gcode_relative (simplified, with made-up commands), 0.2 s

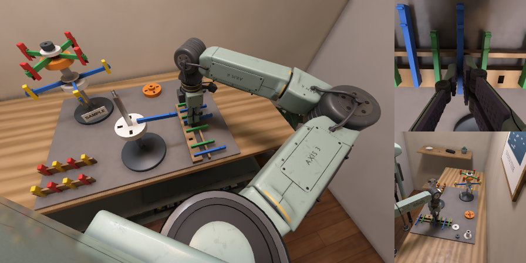R 610 175 67, 0 0 -100, -81 -59 0, 7. Base. Camera 226 24 538, 56 19 -81, 33 -95 0

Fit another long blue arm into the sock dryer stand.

G91 G1 X-7.4 Y9.6 Z28.6 A0.1 B-0.1 C5.2 S0.1
